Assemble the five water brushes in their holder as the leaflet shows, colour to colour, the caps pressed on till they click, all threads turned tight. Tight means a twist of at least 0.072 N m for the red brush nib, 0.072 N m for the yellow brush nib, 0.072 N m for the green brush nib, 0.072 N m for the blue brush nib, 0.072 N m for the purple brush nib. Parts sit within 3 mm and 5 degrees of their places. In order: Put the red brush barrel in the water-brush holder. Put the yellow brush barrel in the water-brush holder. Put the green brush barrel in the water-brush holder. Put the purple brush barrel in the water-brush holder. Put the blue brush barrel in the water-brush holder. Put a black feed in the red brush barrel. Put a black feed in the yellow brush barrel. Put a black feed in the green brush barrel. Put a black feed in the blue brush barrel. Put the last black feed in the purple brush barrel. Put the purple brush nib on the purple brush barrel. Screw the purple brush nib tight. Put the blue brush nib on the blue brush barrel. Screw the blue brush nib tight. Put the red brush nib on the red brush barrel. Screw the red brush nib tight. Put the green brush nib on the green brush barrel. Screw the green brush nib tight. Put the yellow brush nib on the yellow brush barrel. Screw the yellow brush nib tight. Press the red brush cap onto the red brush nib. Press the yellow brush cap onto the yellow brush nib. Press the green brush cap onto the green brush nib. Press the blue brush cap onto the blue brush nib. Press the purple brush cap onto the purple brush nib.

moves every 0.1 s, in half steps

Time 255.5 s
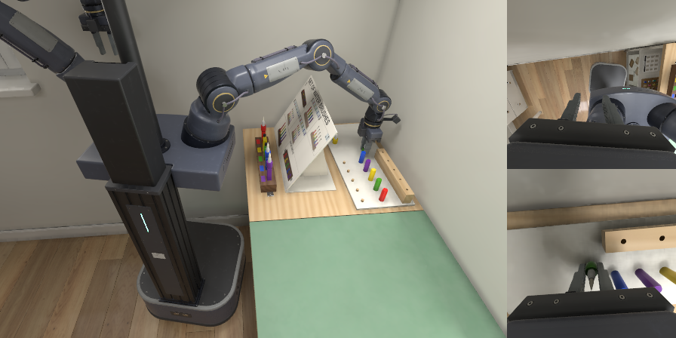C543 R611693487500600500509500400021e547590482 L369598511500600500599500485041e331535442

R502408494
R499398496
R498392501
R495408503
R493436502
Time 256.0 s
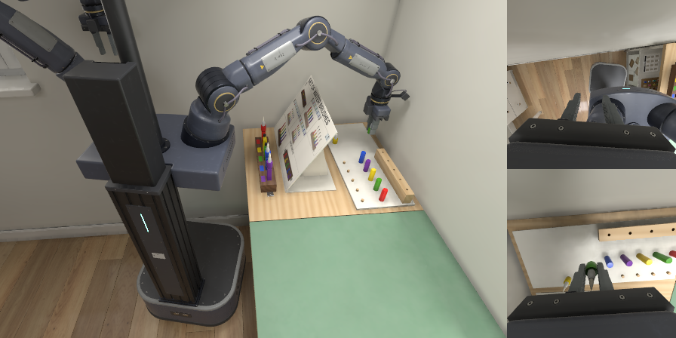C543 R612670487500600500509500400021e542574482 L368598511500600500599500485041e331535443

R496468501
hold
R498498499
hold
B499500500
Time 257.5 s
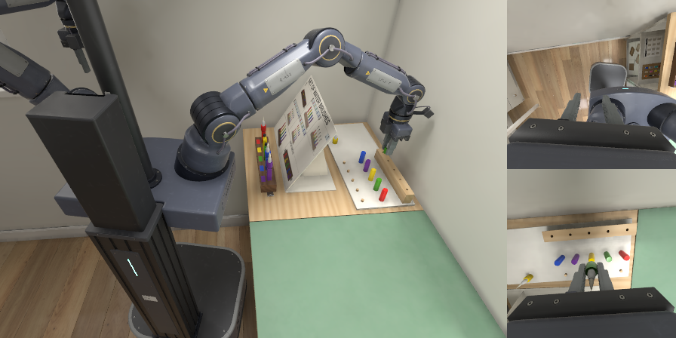C543 R614664447500600501509501400021e543571442 L371598471500600501599500485041e333535403

hold
hold
hold
hold
R499498496
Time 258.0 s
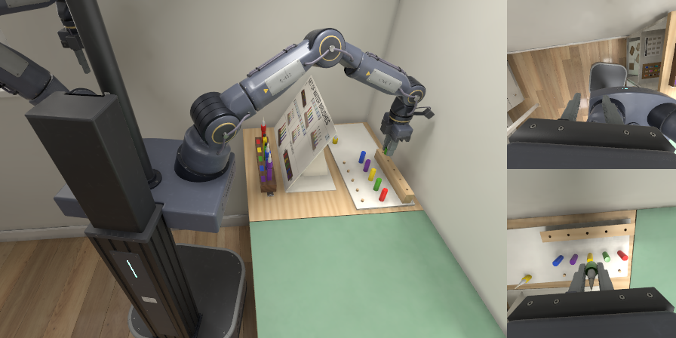C543 R614664447500600500509500400021e544571441 L371598471500600500599500485041e333535403

hold
hold
R492480500499488504500
R483462501499474510500
R472448502496456520500
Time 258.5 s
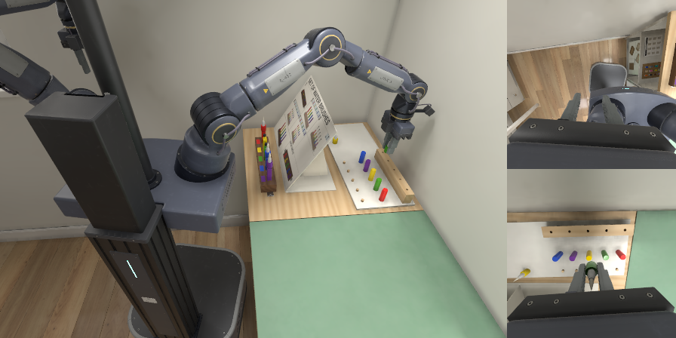C543 R612661447497600499518500402021e543570441 L371598471500600500599500485041e333535403

R464444502490440526500
R456442501488432526500
R449442501486428525500
R440438497484424518500
R434440497486422512500
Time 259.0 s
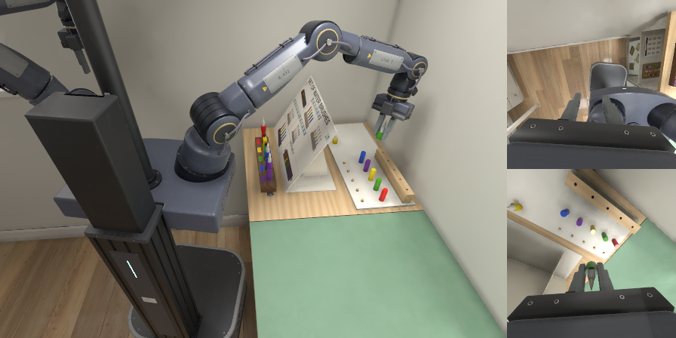C543 R601646447482596481572500430021e539564443 L371598471500600500599500485041e333535403

R424438496489422509500
R418440496493422504500
R409440497496422501500
R400440499500420500500
R396444500504422501500
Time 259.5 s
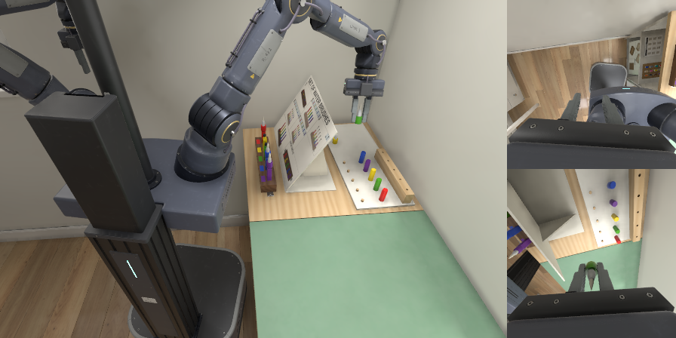C543 R581632447497594467599500489021e518538435 L371598471500600500599500485041e333535403

R391448500508422502500
R394462505509422505500
R397474510509422505500
R405492517508424507500
R410504523508422509500
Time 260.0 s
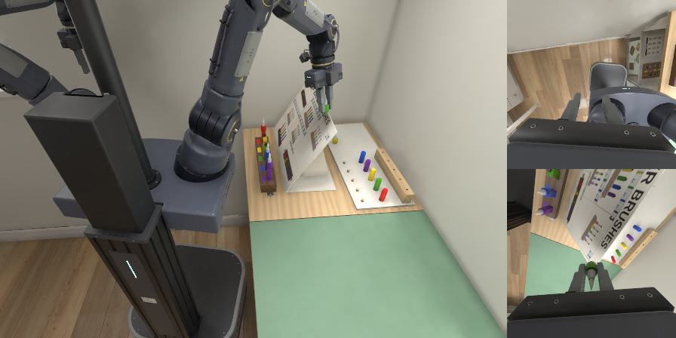C543 R552622449516597481577500563021e501526407 L371598471500600500599500485041e333535403

R413518526507422511500
R419530528505422510500
R423544533505422512500
R428554537503422511500
R432564540502422513500
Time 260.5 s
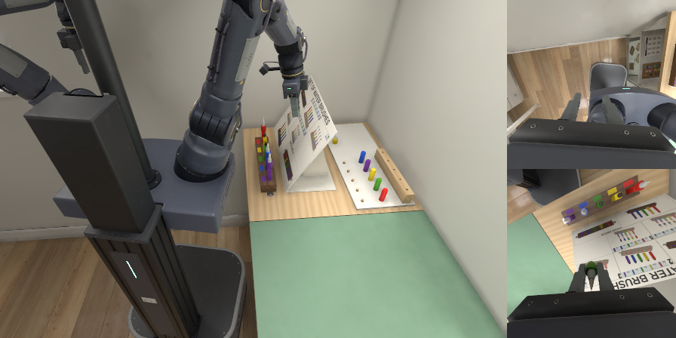C543 R531631457515599497515501599021e499526401 L371598471500600500599500485041e333535403

R435574541500422513500
R439584542498422512500
R442586541498424512500
R444592541497422511500
R449590537495428509500
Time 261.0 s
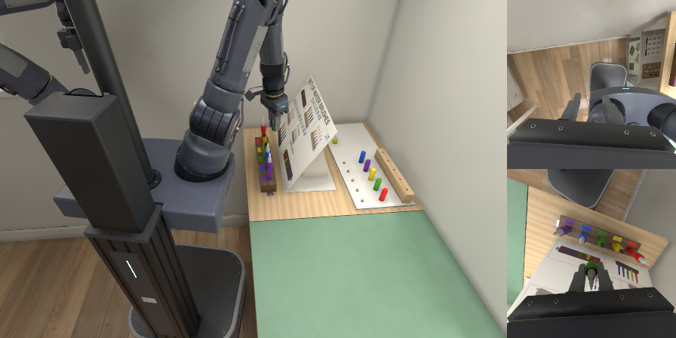C543 R514654468504600502447501585021e505529426 L371598471500600500599500485041e333535403

R460576528496446507500
R474556517496466505500
R488532507499482502500
R496510501
hold
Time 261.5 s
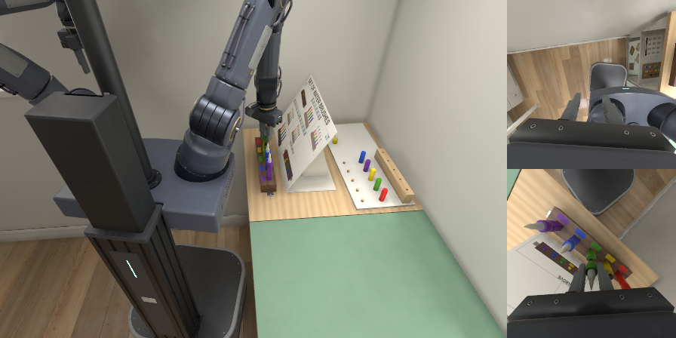C543 R508667473500600500424500565021e509536442 L371598471500600500599500485041e333535403

hold
hold
hold
R501502498500468500500
R501506498500436500500
